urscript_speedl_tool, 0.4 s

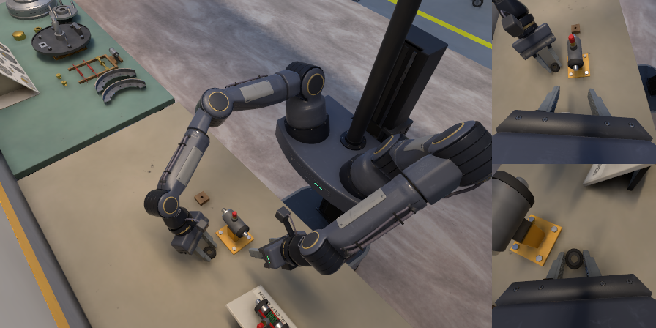R -84 929 408, 50 85 -19, -36 0 -93, 35. L 65 814 369, -46 79 40, 82 21 53, 55. Base. Camera 946, 2 79 62, 100 -2 0

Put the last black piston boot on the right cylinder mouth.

speedl(in_tool([0.028, -0.001, -0.048, -0.04, 0.03, 0.35]), a=5) # right
rq_move(197) # right
speedl(in_tool([-0.001, 0.000, -0.001, 0.00, 0.00, 0.00]), a=5) # left
rq_move(128) # left
set_base([0.000, 0.000, 0.000])
